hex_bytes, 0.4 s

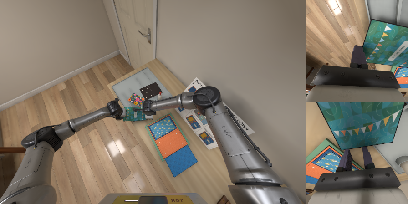R -25 760 227, 1 100 0, -4 0 100, 30. L -238 759 221, -1 100 0, 100 1 5, 0. Base. Head 0 66. Camera 803, 0 91 41, 100 0 0

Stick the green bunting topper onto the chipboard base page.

7FC804786800800800AE47F6802785800800800FFF800800800800800
